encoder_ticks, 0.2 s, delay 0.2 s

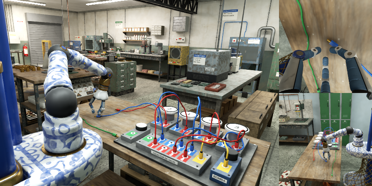R joints -67 61 -58 88 65 76 31, 457 313 907, -20 15 -97, 76 -61 -25, 28, tips 0 -22 146, 19 11 147, -19 11 147. Torso joints 573. Base. Camera -281 -651 1363, 74 62 -26, 65 -76 3
1282,2747,1383,3054,2785,2911,2401,28,0,-22,146,19,11,147,-19,11,147,573,0,0,2048

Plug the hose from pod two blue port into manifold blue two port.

1251,2792,1348,2993,2786,2876,2500,28,0,-22,147,19,10,147,-19,11,147,572,0,0,2048
